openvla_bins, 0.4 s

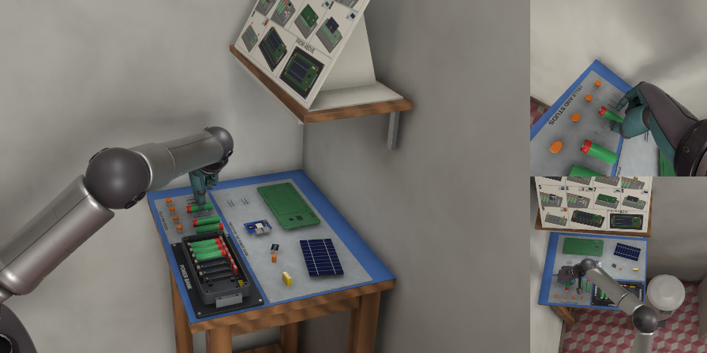R -161 59 1481, -2 87 50, -33 -48 82, 11, tips 15 28 124, 15 65 125, 7 43 74, -10 40 66, -22 39 59. Base. Camera 771, 0 -89 -47

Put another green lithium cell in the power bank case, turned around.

128 135 132 128 128 128 29 128 128 128 128 128 128 128 128 128 128 128 128 128 128 128 128 128 128
